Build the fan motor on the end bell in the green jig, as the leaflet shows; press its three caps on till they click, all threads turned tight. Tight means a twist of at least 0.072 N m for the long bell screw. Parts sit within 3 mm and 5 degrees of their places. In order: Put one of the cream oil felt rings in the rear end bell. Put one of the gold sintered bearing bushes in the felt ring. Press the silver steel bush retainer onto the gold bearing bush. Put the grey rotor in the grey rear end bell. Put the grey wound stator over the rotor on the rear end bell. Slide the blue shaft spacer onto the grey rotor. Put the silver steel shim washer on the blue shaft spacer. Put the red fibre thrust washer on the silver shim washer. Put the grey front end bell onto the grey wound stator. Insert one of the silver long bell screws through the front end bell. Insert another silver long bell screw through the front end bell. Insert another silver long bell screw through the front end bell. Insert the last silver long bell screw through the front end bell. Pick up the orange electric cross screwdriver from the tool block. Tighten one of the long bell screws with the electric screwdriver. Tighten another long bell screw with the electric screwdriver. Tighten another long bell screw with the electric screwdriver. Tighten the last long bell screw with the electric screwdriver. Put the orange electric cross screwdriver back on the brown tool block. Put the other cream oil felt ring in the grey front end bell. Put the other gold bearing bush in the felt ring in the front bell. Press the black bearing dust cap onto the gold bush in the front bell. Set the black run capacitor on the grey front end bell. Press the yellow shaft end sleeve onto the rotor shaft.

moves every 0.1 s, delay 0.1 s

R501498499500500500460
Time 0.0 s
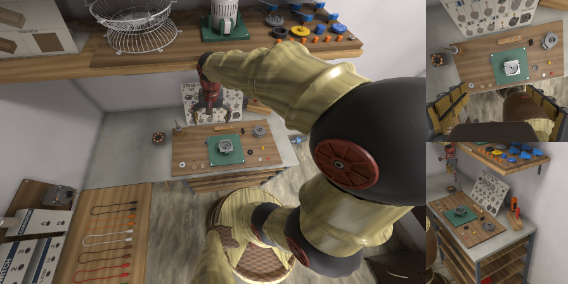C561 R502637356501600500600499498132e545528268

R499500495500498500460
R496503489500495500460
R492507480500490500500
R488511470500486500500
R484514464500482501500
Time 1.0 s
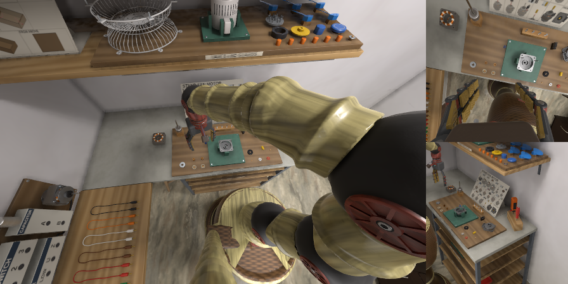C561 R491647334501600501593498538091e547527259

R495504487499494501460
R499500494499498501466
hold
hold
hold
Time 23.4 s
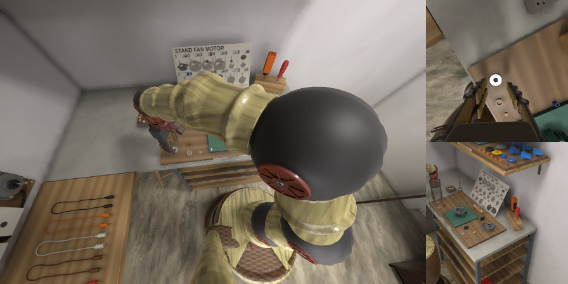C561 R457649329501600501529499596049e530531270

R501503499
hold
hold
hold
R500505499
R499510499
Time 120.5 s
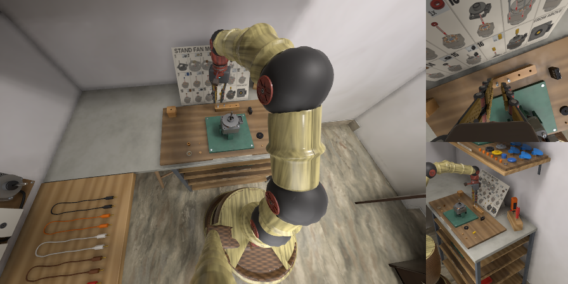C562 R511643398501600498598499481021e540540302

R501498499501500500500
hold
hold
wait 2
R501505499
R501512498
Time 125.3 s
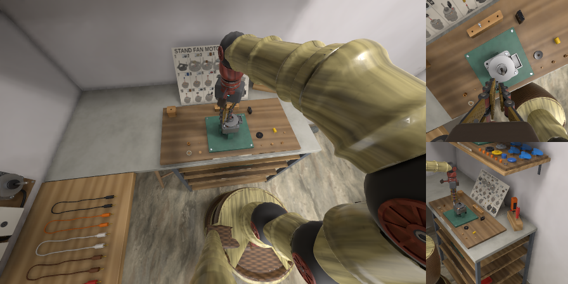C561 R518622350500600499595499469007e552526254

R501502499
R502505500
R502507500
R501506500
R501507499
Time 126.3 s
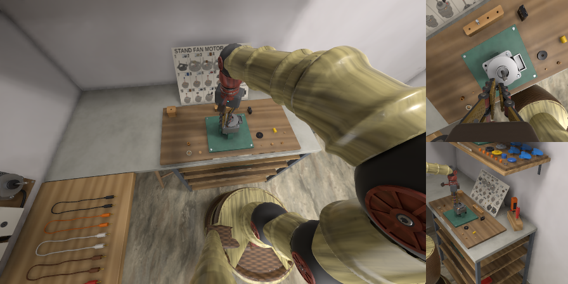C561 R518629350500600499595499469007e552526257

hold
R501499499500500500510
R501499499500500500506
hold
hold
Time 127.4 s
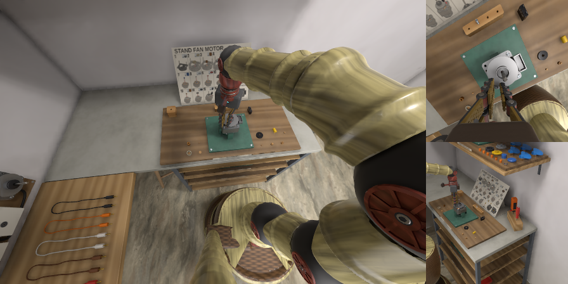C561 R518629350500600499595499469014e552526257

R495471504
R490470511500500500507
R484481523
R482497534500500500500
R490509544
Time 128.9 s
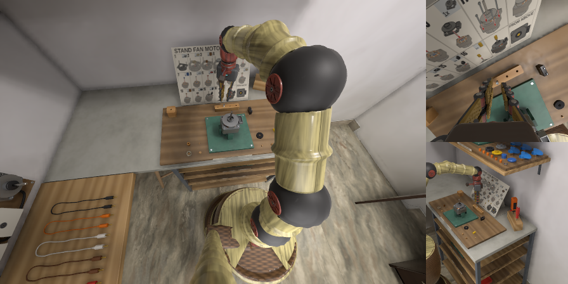C562 R520640399500600498595499469021e543539300

R501503499
hold
hold
R501499499
hold
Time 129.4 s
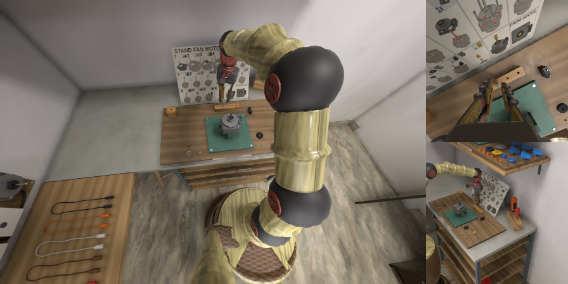C561 R520643400501600499595499469021e543540302

hold
R501505498
R501512498
R501514498
R501509499
R501504499
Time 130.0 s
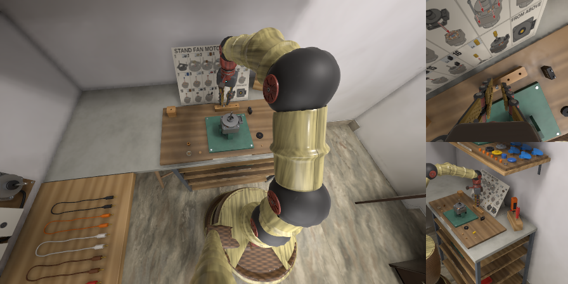C561 R520648399501600499595499469021e542541302

hold
hold
R501498499500500500479
hold
hold
hold
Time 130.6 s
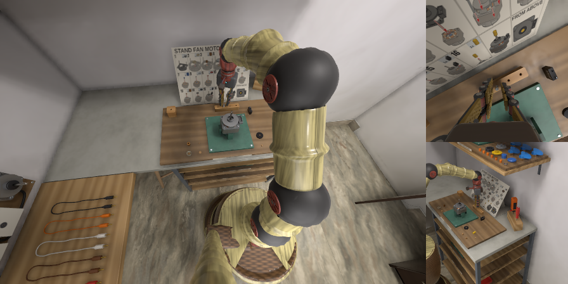C561 R520649399501600499595499469020e542541303

hold
hold
hold
hold
hold
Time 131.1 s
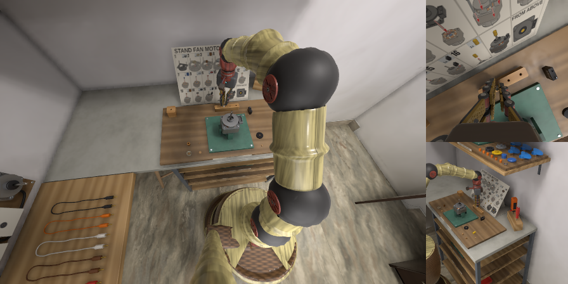C561 R520649399501600499595499469008e542541303

hold
R501490499
R501480499
R501469498
R500464494
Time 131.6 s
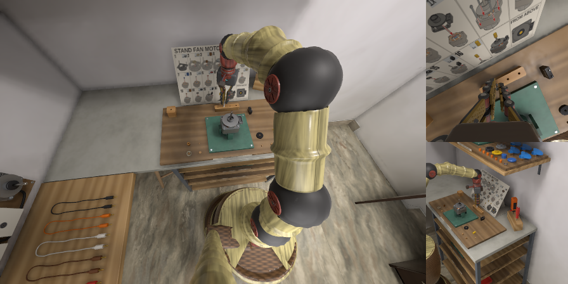C561 R520644399501600500595499469007e543540302

R498459485
R497458473
R496461463
R496468457
R496476458
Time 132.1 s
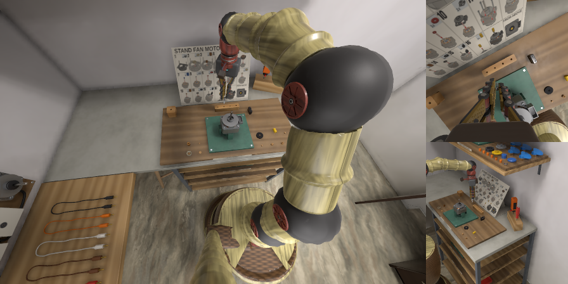C561 R519626389501600500595500469007e544533289

R495482460
R495489461
R496495463
R498504473
R500511486
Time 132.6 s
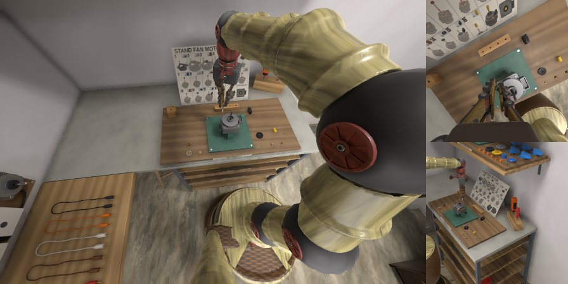C561 R516618368501600500595499469007e548527270

R500510496
R500504499
hold
hold
hold
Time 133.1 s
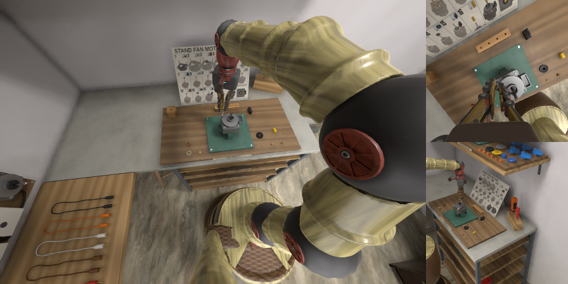C561 R516622366501600499595499469007e548527269

hold
hold
R502502499
R502505499
R502506499
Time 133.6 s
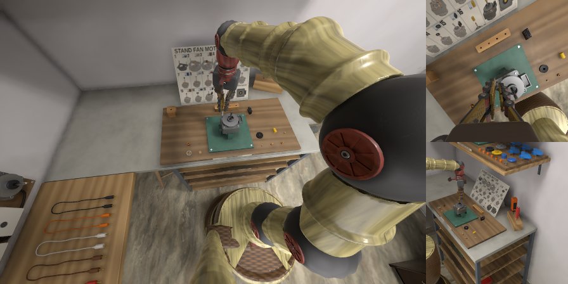C561 R516623366501600499595499469007e548527269

R501506499
R501507499
R501509499
R501509499
R501508499
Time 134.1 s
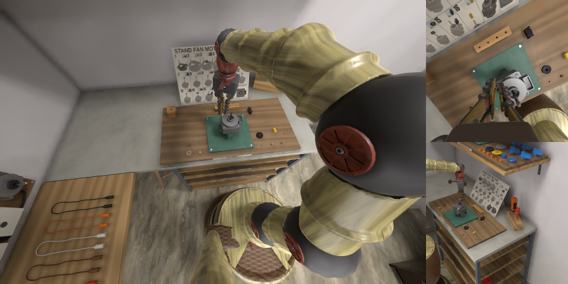C561 R516627366501600499595499469007e548528270

R501504499
hold
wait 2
R501499499500500500510
R501499499500500500507
hold
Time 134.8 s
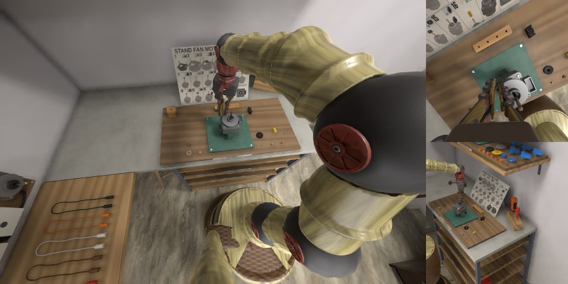C561 R516630366501600499595499469007e547528271

hold
hold
hold
hold
hold
R501490499
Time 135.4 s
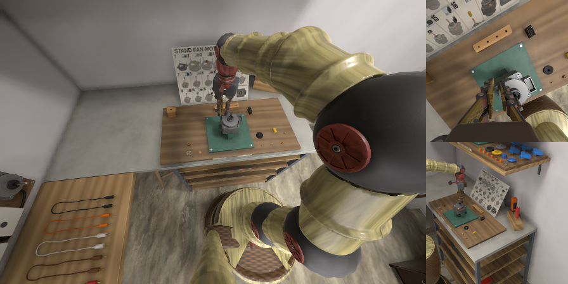C561 R516630366501600499595499469015e547528271

R502483501
R509479508502500500500
R517482516504500499540
R523486523506499498540
R524490525508499498540
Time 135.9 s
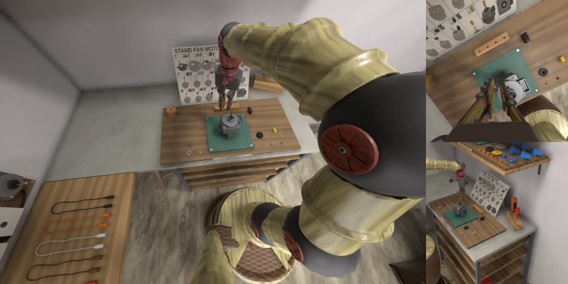C561 R519624369501600501595499469015e548528270

R525491525509499498540
R525491524509499498540
R528491527509499497540
R531491531509499497500
R534491536510499497500
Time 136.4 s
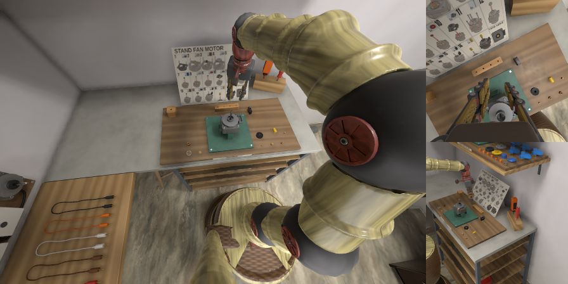C561 R532619384504599516596501471043e550528271

R536490538511499497500
R537490538511499497500
R538489538511499496500
R538489538511499496500
R537489539511499497500
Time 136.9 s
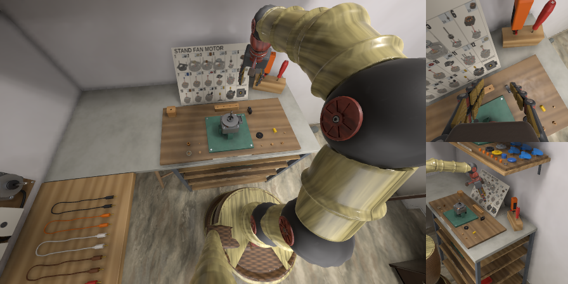C561 R550615403508594532596501473066e552529277

R537489539511499497500
R538489539512499496500
R537490539513499496500
R536492538513499496500
R535496539512499496500
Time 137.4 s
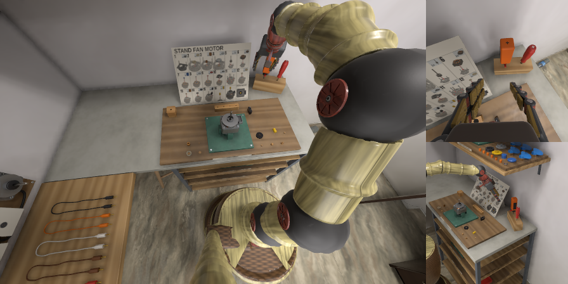C561 R567611422512587548597501475066e556532286

R531502538510500496500
R521508529507500497500
R511510518505500499500
R503505507
hold
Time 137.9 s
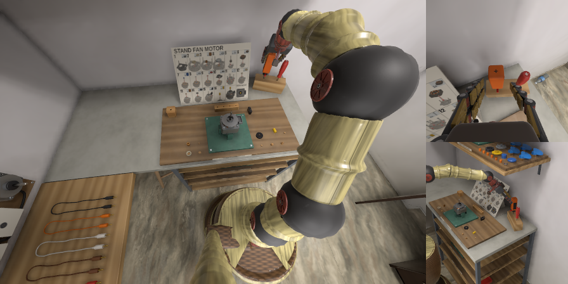C562 R581613441515578561597500476066e559536295

hold
R500499499
hold
hold
hold
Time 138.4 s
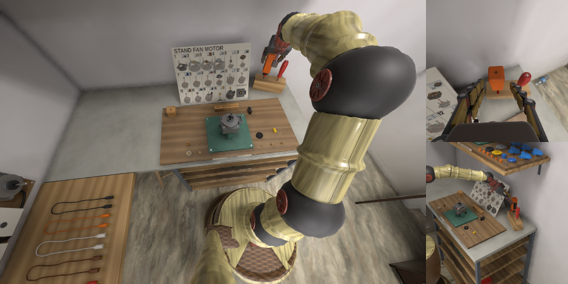C561 R581614442515577562597500476066e559537296

hold
hold
R502503503
R503509507500499499500
R504517513
R505521516
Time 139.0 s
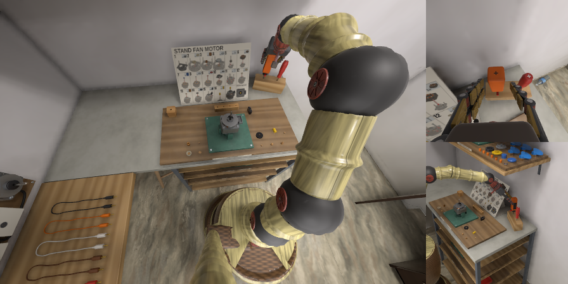C561 R582617444515577562597499477066e560538298

R506523518
R505521517
R504515512
R502508507
R501501502
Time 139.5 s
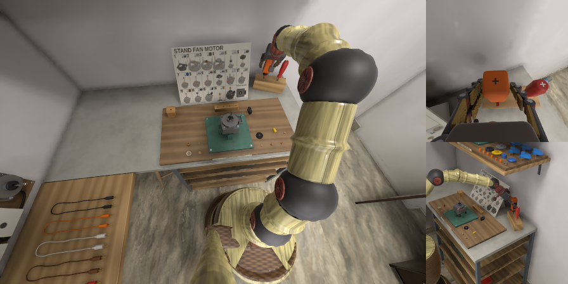C562 R584628452515577562597499477066e561544307

hold
hold
R501499499500500500465
hold
hold
hold
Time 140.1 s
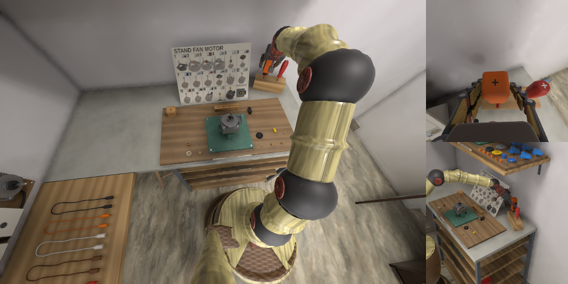C562 R584628453515577562597499477066e561545309

hold
hold
hold
hold
hold
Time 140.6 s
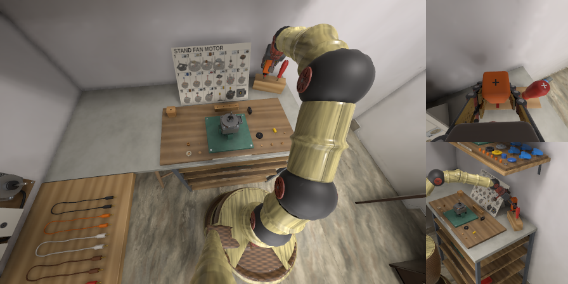C562 R584628453515577562597499477042e561545309

hold
hold
hold
R500490499
R500480499
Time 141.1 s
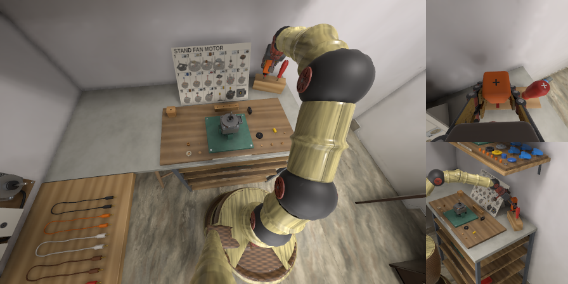C562 R584628453515577562597499477041e561545309

R500465499
R499455497
R497452493
R492457486
R485466474500499500500
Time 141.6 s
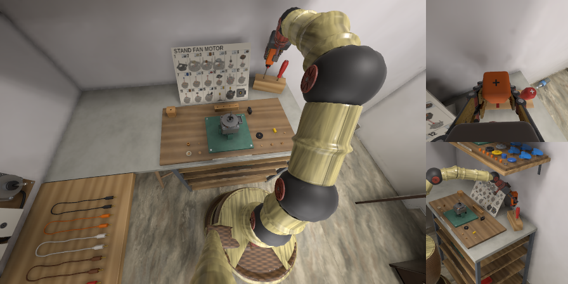C562 R584612452515577562597499477041e561541304

R478475464
R475484458500499501500
R474488457500499501500
R474490456
R473490454499499500500
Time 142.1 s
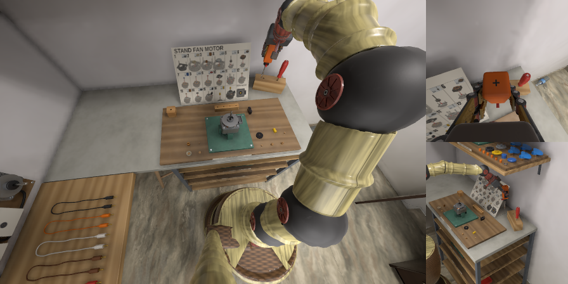C561 R574601437514577563598500478041e557532286

R472490453
R472490453499499500500
R473491453
R473491453499498501500
R472491454
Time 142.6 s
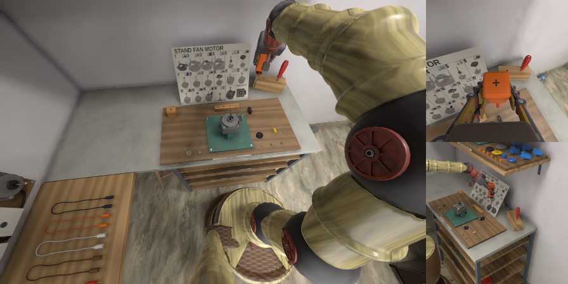C561 R559596411514576563598499480041e553527263

R473490454
R474491455499499500500
R475491458
R478492463
R482493469499499501500
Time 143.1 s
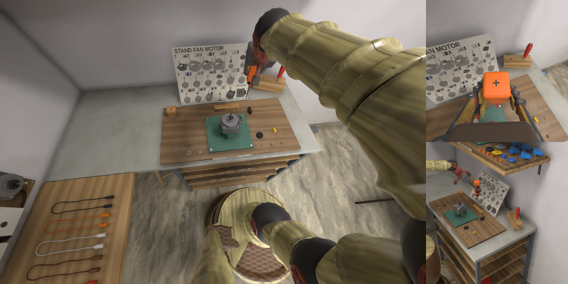C561 R546592390513576564598499482041e555527241

R484495472
R485495473
R484496472
R485498473499499500500
R488504480
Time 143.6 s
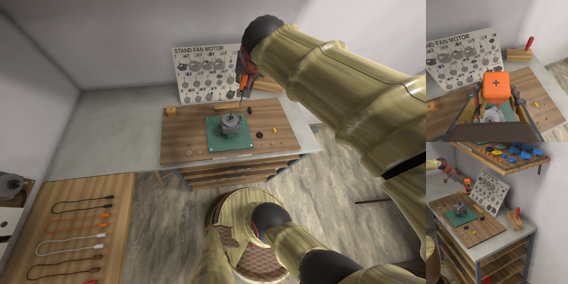C561 R536590373512577563598500482041e560528230

R493508488
R497507495
R500501497
hold
hold
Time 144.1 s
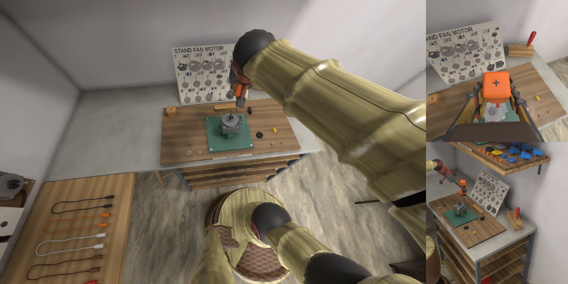C561 R532593368511577563599499483041e563529227

hold
R501498499
Re500494500
hold
hold
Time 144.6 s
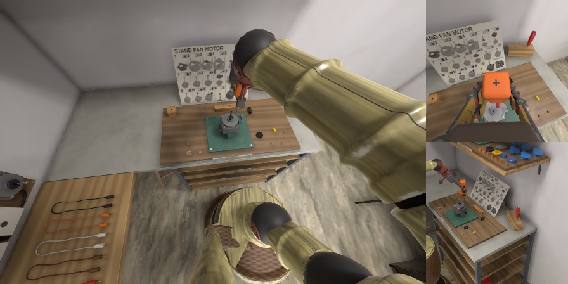C561 R532593368511577563599499483041e563529227

R501503501
R500508503499500500500
R500511502
R501509501
R501507498
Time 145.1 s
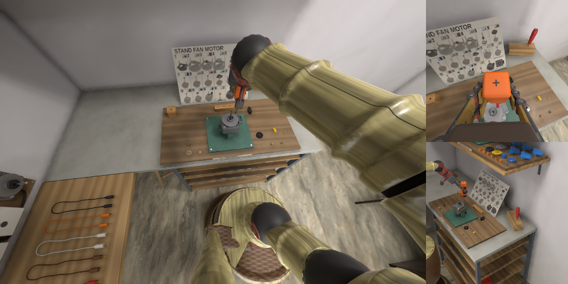C561 R532596369511578562599499483041e562528229

R501506498499500500500
R501506499
R501508499
hold
R501509499498500500500
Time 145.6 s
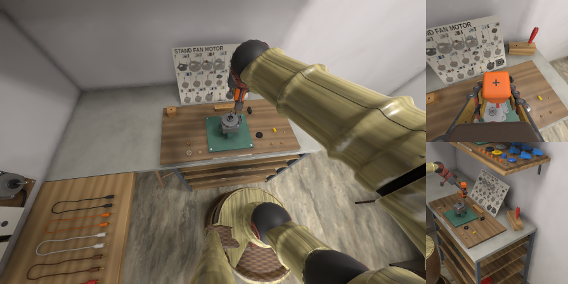C561 R532598369511578562599499483041e562528230

hold
hold
R502509499
hold
hold
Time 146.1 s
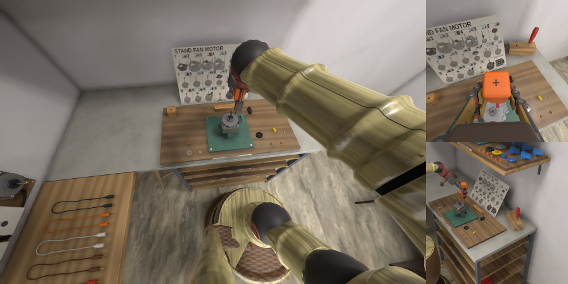C561 R532598369511578562599499484041e562528230

R501509499
hold
hold
hold
hold
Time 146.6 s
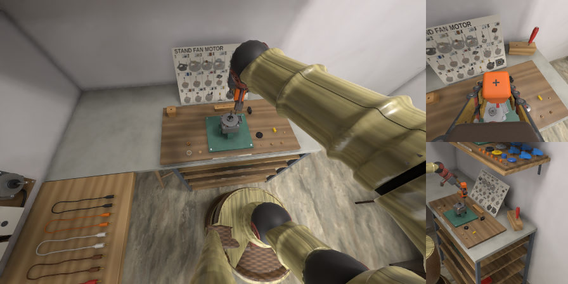C561 R531599369511578562599499484041e562528230

hold
hold
hold
hold
hold
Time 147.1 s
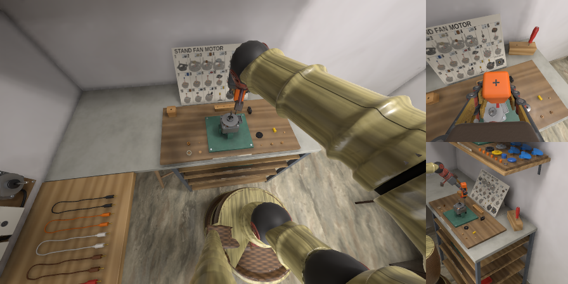C561 R531599369511578562599499484041e562528230

hold
hold
hold
hold
hold
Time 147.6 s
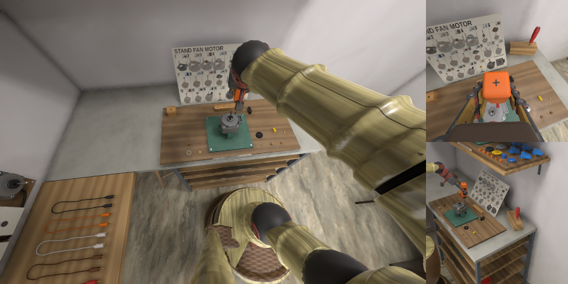C561 R531599369510578562599499485041e561528230

hold
R501504499499500500500
R501501499500498500500
R501497499500498500500
R501492499501498500500
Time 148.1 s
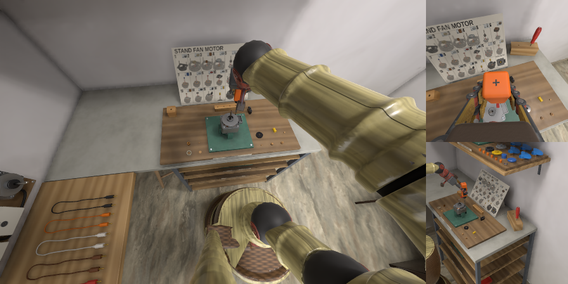C561 R532599369509578562599499487041e562528229

R501485498
R499479497
R492483496
R483490497500501500500
R474498497499503500500
